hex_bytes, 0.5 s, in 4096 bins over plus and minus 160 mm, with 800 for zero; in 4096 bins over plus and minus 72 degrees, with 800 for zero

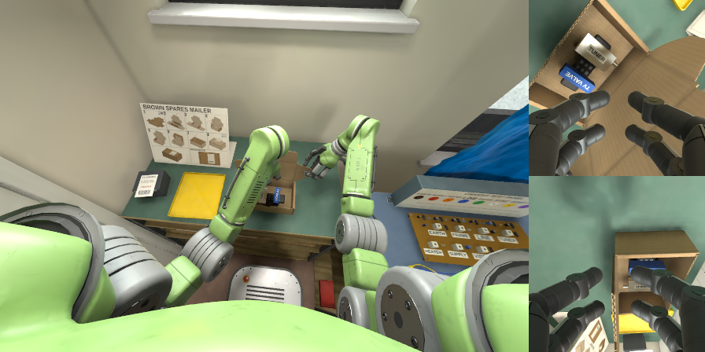R 187 600 416, -44 90 6, -13 0 -99, 25, tips 18 -21 147, 18 21 146, -18 21 147, -18 -20 147. L 5 547 368, -2 95 32, -54 -28 79, 16, tips 18 17 146, 18 -15 147, -18 -19 146, -18 17 147. Base. Head 6 57. Camera 776, 0 84 54, 100 0 0

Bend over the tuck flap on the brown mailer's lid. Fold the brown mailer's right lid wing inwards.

802809915800800800CC480080080080080080080080080080080080064697557A7B5764B35FFF8007AF8008008627F980084A8008007A4801800800800800800
